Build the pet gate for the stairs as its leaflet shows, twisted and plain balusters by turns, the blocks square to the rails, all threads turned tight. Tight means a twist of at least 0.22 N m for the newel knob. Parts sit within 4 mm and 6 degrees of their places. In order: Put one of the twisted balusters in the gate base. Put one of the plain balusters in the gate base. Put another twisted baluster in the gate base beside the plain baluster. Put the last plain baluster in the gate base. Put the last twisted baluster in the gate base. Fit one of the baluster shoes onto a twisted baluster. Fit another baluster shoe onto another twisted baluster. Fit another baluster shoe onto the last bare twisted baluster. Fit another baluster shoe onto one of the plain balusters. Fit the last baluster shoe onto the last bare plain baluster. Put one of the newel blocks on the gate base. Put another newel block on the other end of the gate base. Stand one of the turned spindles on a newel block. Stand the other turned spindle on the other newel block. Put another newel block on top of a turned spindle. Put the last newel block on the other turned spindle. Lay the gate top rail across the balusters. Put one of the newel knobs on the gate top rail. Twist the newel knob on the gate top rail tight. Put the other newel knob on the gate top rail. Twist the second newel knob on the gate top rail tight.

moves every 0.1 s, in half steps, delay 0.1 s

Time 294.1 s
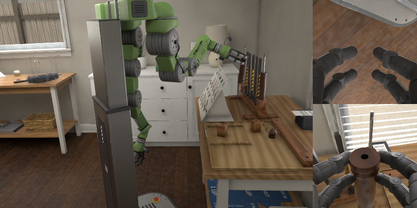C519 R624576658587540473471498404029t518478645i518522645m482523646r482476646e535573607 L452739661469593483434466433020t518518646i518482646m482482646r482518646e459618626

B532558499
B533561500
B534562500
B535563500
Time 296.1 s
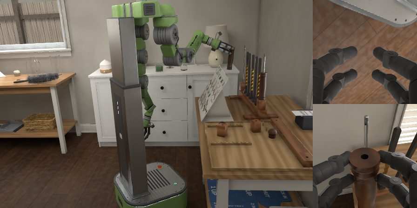C519 R630576753587540472471498404029t518478645i518523645m482524646r482476646e541573705 L459739757469593483434466433020t518518646i518482646m482482646r482518646e466618725

hold
hold
hold
hold
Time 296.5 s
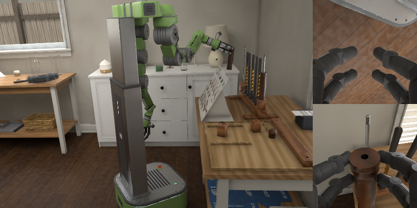C519 R630576754587540472471497404029t518478645i518523645m482524646r482476646e541573705 L459740757469593483434466433020t518518646i518482646m482482646r482518646e466618725

R501486494
R505472495500498500500
R512446492498498502500
R517424487498498502500
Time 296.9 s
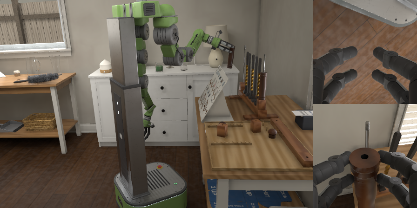C519 R631572754587540473472497404029t518478645i518523645m482524646r482476646e542572706 L459739757469593483434466433020t518518646i518482646m482482646r482518646e466618725

R520404484498498502500
R521394480497498503500
R522388476496500501500
R524390473497502497500
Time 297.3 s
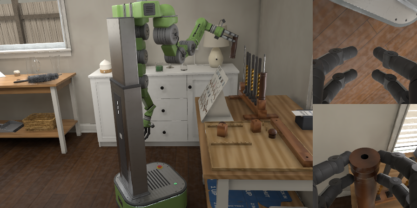C519 R636552751587541473473494404029t518478645i518523645m482524646r482476646e545562707 L459739757469593483434466433020t518518646i518482646m482482646r482518646e466618725

R532394476499506496500
R539402480502508492500
R546424486505510489500
R549452492506510489500
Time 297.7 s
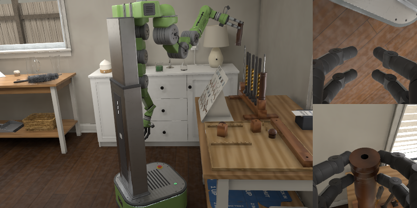C519 R643531746587538468468495405029t518478645i518523645m482524646r482476646e551547710 L459739757469593483434466433020t518518646i518482646m482482646r482518646e466618725

R540484496506506491500
R525506497504504493500
R511516498
R501510496
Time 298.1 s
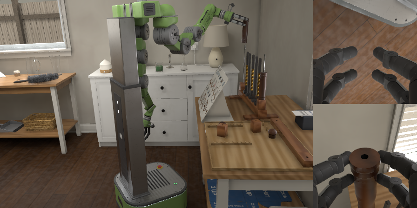C519 R651528746587534465463500407029t518478645i518523645m482524646r482476646e556541711 L459739757468593483434466433020t518518646i518482646m482482646r482518646e466618725

R497506495i499462481m499460479r499541478
hold
Ri499462481m499460479r499541478
Ri499462481m499460479r499541478
Ri499462481m499460479r499541478
R498498498i499462481m499460479r499541478
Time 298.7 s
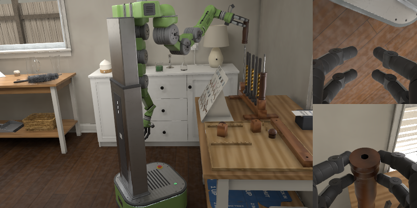C519 R651530746588534465463500407029t518478645i518523646m482524646r482476646e556542711 L459739757469593483434466433020t518518646i518482646m482482646r482518646e466618725

Ri499462481m499460479r499541478
Ri499462481m499460479r499541478
R499500496500500498500i499462481m499460479r499541478
R498502498i499462481m499460479r499541478
R498504498499500496500i499462481m499460479r499541478
R498508498i499462481m499460479r499541478
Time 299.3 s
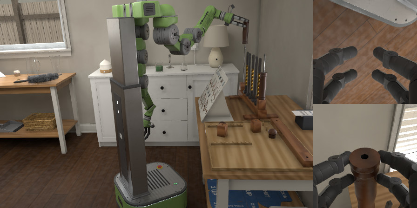C519 R651530746588533465463500407029t518478645i518523646m482524646r482476646e556543711 L459739757469593483434466433020t518518646i518482646m482482646r482518646e466618725

R498512498i499462481m499460479r499541478
R498514498500500498500i499462481m499460479r499541477
R499524496i499462481m499460479r499541477
R497536495i499462481m499460479r499541477
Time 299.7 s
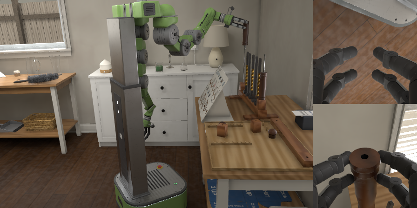C519 R651533746589531465463501407029t518478645i518523646m482524646r482476646e555545711 L459739757469593483434466433020t518518646i518482646m482482646r482518646e466618725

R499550496i499462481m499460479r499541478
R498568498i498462481m499459479r499541478
R498582498i498462481m499459479r499541478
R498590498i498462481m498459479r499541477
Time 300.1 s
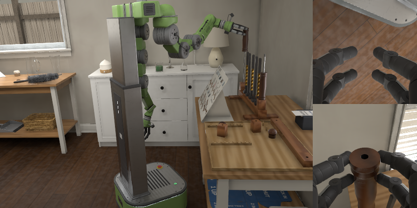C519 R651546746589531465463501407029t518478645i518523646m482524646r482476646e554553709 L459739757469593483434466433020t518518646i518482646m482482646r482518646e466618725

R498592498i498462481m498460479r499541477
R499592496i498462481m498459479r498541478
R498592498i498462481m498460479r498541478
R498592498i498462481m498459479r498541477
